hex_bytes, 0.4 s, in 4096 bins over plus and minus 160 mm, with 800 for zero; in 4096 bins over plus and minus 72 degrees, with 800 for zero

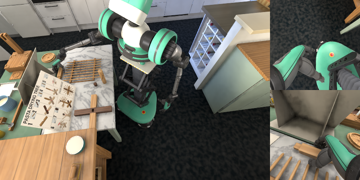R -777 931 808, 5 90 -43, -99 0 -12, 58, tips 15 10 124, 21 83 126, 4 83 125, -13 84 122, -27 86 109. L 226 1199 558, -51 72 47, -18 -62 76, 96, tips 15 12 123, 21 -106 124, 4 -106 125, -13 -107 122, -28 -104 102. Base. Camera 1718, -3 85 53, 100 3 0

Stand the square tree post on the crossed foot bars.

8007FE80980080080086C8018748008007987F380079880080079B80080078D800800800800800800800000800800800800800800800800800800800800800800800800800800
